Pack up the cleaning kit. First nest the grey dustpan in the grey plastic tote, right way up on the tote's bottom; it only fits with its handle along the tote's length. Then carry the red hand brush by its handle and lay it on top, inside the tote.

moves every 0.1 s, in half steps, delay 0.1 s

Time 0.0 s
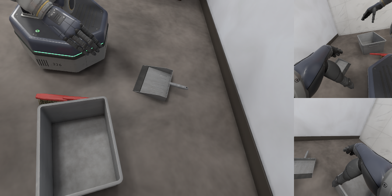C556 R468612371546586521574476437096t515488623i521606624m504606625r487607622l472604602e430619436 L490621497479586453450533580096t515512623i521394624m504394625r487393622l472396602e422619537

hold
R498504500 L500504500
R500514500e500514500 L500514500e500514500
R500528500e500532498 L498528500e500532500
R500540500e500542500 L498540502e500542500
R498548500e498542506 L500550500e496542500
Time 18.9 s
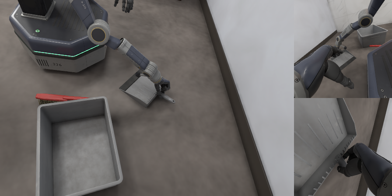C556 R567721396533579448556528578008t516531625i515565626m506544574r490540566l478539560e473633411 L490652497479586453450532580096t515512623i521394624m504394625r487393622l472396602e422650537

Rt503533485i506467484m500500497r500500497l501500497
Ri506467485m500500497r500500497
Rm500500497r500500497l501500497
Rt502533485m500500497r500500497
Rm500500497r500500497l500500498
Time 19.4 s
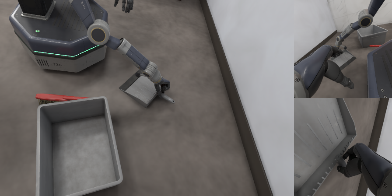C556 R567721396533579448556528578007t517532624i516563626m506544569r490540561l479539555e473633411 L490652497479586453450532580096t515512623i521394624m504394625r487393622l472396602e422650537

Rm500500497l500500498
R500492500500502500500m500500497r500501497l500500498
R498482502
R494470504500504500500m500501498l500501498
R490462508500504500500e462518482
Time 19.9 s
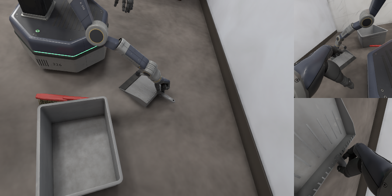C556 R567718396533579448557527578007t517532624i516563626m506544565r490541557l479539552e471634410 L490652497479585453450532580096t515512623i521394624m504394625r487393622l472396602e422650537

R488452510500506498500m500501498r499501499l500501499e460518484
R486444512500508498500
R482436514500510498500
R476430516500510498500i506467484r500502499l500501500
R472426520500510498500
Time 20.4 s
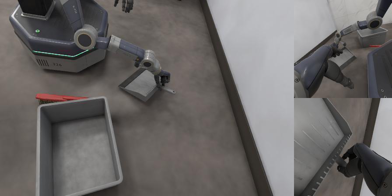C556 R563704399531579447563525574007t516532624i516564626m506545562r490542556l478541551e459639408 L490652497479585453450532580096t515512623i521394624m504394625r487393622l472396602e422649537

R470426522502510498500
R464428524504510496500
R460428526504510496500
R460430528504510496500
R460432528504508496500
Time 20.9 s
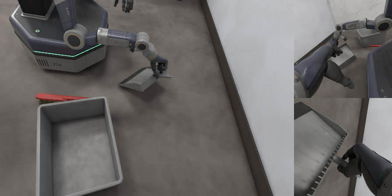C556 R553685406529579446570520568007t516533624i515563625m506545562r490543556l478542551e447645413 L490652497479585453450532580096t515512623i521394624m504394625r487393622l472396602e422649537

R462430522504506498500
R464426518502506498500
R470426510502504498500
R478428504
R486436500
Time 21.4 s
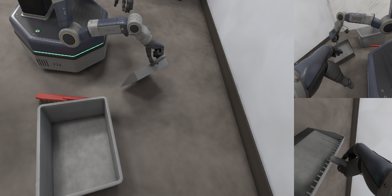C556 R544666410529580447574516565006t517533624i515563625m506545562r490543556l478542551e440648418 L490652497479585453450532580096t515512623i521394624m504394625r487393622l472396602e422649537

R490446498500502500500
R492458500
R496468500
R498480500
hold
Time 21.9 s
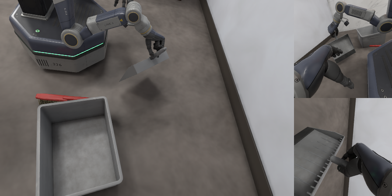C556 R542654410529580447575516564006t517533624i515563625m506545562r490543556l478542551e444647415 L490652497479585453450532580096t515512623i521394624m504394625r487393622l472396602e422649537

hold
R500496498
R498488494
R496480488
R494470482502502500500
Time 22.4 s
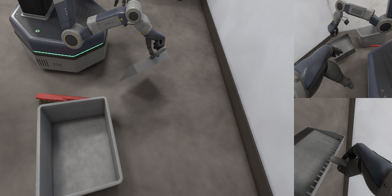C556 R541653409529580447575516565006t517533624i515563625m506545562r490543556l478542551e444646415 L490652497479585453450532580096t515512623i521394624m504394625r487393622l472396602e422649537

R492464478
R490456472500504500500
R488448466500504500500t501531486i507467484e520486468
R486440460502504500500
R484436454502506500500
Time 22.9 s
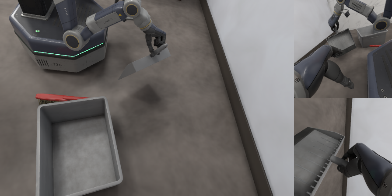C556 R539642401528580447576515563006t517533624i515563625m506545562r490543556l478542551e448644410 L490652497479585453450532580096t515512623i521394624m504394625r487393622l472396602e422649537

R480432448500506502500
R476430440500506502500
R472434434502508500500
R466442430502510500500
R462450426502508500500
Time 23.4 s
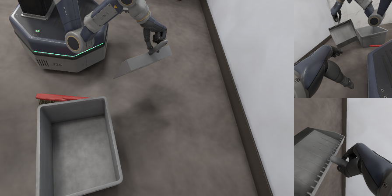C556 R532624385525581446580514558006t516533624i515563625m506545562r490543556l478542551e454638399 L490652497479585453450532580096t515512623i521394624m504394625r487393622l472396602e422649537

R460456424502508500500
R456466422500510500500
R452474422500510498500
R446480422502510498500
R444484422502510500500
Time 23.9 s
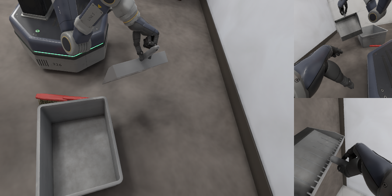C556 R520615364521581445585513551006t516533624i515563625m506545562r490543556l478542551e452633390 L490652497479586453450532580096t515512623i521394624m504394625r487393622l472396602e422649537

R442490424502510500500
R438492428500510500500
R436494430500510500500t500531486
R434496432500510500500
R430500434502510500500e464496484
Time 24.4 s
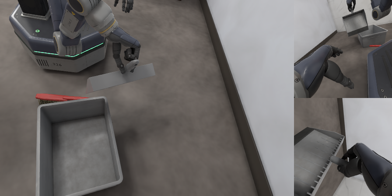C556 R503614344516581444590511543006t516533624i515563625m506545562r490543556l478542551e446631385 L490652497479586453450532580096t515512623i521394624m504394625r487393622l472396602e422649537

R428500436502510498500
R426502438502510498500
R428502442500510500500
R430502448500510500500
R432502454500508500500
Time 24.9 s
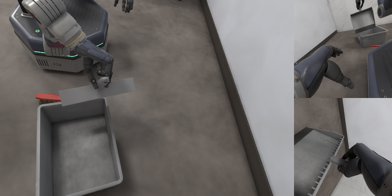C556 R484615327512582444593510535006t516533624i515563625m506545562r490543556l478542551e437630382 L490652497479586453450532580096t515512623i521394624m504394625r487393622l472396602e422649537

R438502460502508500500
R444502466502506500500
R450502472500506500500
R456502476500506500500
R464500480
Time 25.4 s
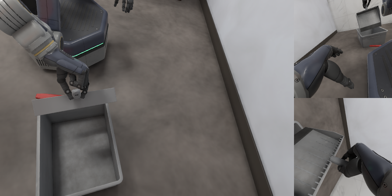C556 R468617317509582444595509529006t515533624i515563625m506545562r490543556l478542551e431629380 L490652497479586453450532580096t515512623i521394624m504394625r487393622l472396602e422649537

R470500482500504500500
R476498488
R482498492
hold
hold
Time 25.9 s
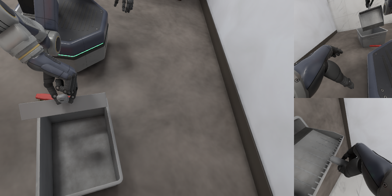C556 R461617313508582444596509527006t515533624i515563625m506545562r490543556l478542551e428628379 L490652497479586453450532580096t515512623i521394624m504394625r487393622l472396602e422649537

hold
hold
hold
R498496502
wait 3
R498508506502502498500
R496526510502504496500
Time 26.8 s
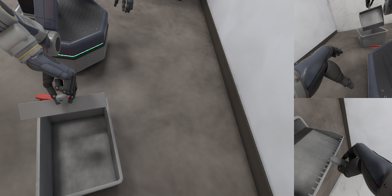C556 R461617313508582443596509527006t515533624i515563625m506545562r490543556l478542551e428628379 L490652497479586453450532580096t515512623i521394624m504394625r487393622l472396602e422649537

R492546512502504494500
R492558514502504494500
R494568516
R496572514
R496574512
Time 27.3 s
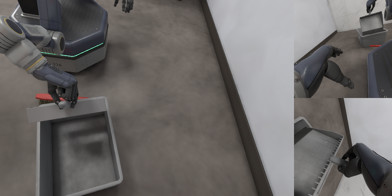C556 R460633316510583444597505524006t515533624i515563625m506545562r490543556l478542551e428637389 L490652497479586453450532580096t515512623i521394624m504394625r487393622l472396602e422649537

R496574512
R496576512
R496576512
R496574512e510518544
R496574510
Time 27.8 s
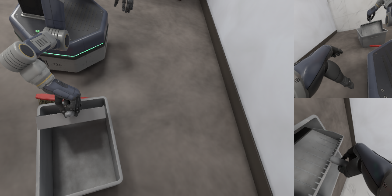C556 R459654319510583444597505524006t515533624i515563625m506545562r490543556l478542551e428644403 L490652497479586453450532580096t515512623i521394624m504394625r487393622l472396602e422649537

R498576508
R498574502
R504566484498500500500
R510560466494500500500
R514554454492498500500
